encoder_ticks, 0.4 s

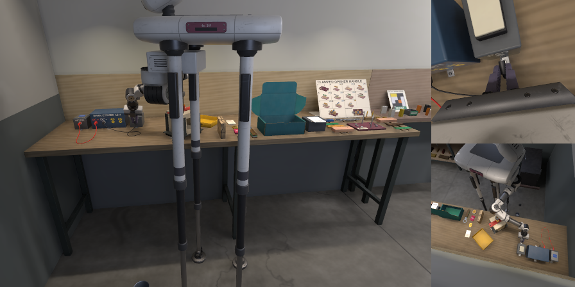R joints 100 101 -112 111 62 -61 -83, 588 -440 854, 20 -42 -88, -96 -27 -9, 13. Torso joints 661. Base. Camera -178 1101 1366, 13 -92 -38, -99 -14 0
3183,3196,776,3306,2757,1356,1108,13,661,0,0,2048

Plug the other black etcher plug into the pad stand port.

3179,3189,776,3269,2761,1370,1080,0,661,0,0,2048
